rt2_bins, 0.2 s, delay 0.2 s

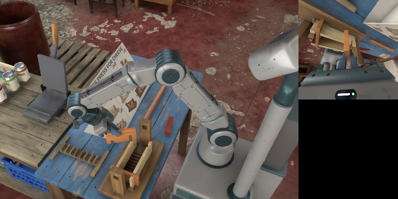R 441 174 988, -47 -33 -82, 58 -81 0, 11. Base. Camera 24 761 1888, 30 -64 -71, -91 -42 0

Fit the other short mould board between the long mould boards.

0 115 117 130 128 127 101 254 128 128 128
